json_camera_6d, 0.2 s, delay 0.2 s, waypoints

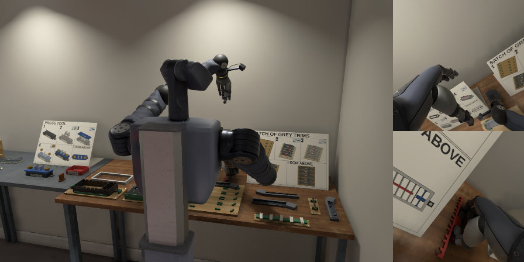R 185 279 1725, 2 97 26, 31 -25 92, 10, tips 17 29 107, 17 65 109, 6 44 74, -10 40 66, -21 39 59. L 157 -163 1563, 2 97 25, -25 25 -94, 96, tips 15 12 123, 21 -106 124, 4 -106 125, -13 -107 122, -28 -104 102. Base. Camera 705, -2 -97 -25
{"right": {"position": [0.185, 0.279, 1.725], "rotation": [-0.951, -0.065, 0.304, 0.310, -0.251, 0.917], "gripper": 0.010, "thumb": [0.017, 0.029, 0.107], "index": [0.017, 0.065, 0.109], "middle": [0.006, 0.044, 0.074], "ring": [-0.010, 0.040, 0.066], "little": [-0.021, 0.039, 0.059]}, "left": {"position": [0.157, -0.163, 1.563], "rotation": [0.969, 0.048, -0.243, -0.247, 0.248, -0.937], "gripper": 0.096, "thumb": [0.015, 0.012, 0.123], "index": [0.021, -0.106, 0.124], "middle": [0.004, -0.106, 0.125], "ring": [-0.013, -0.107, 0.122], "little": [-0.028, -0.104, 0.102]}, "base": [0.000, 0.000, 0.000]}

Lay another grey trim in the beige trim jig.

{"right": {"position": [0.186, 0.279, 1.725], "rotation": [-0.951, -0.064, 0.304, 0.310, -0.249, 0.918], "gripper": 0.008, "thumb": [0.018, 0.030, 0.105], "index": [0.019, 0.060, 0.107], "middle": [0.006, 0.044, 0.071], "ring": [-0.010, 0.040, 0.063], "little": [-0.021, 0.039, 0.056]}, "left": {"position": [0.157, -0.163, 1.564], "rotation": [0.969, 0.047, -0.243, -0.247, 0.248, -0.937], "gripper": 0.096, "thumb": [0.015, 0.012, 0.123], "index": [0.021, -0.106, 0.124], "middle": [0.004, -0.106, 0.125], "ring": [-0.013, -0.107, 0.122], "little": [-0.028, -0.104, 0.102]}, "base": [0.000, 0.000, 0.000]}
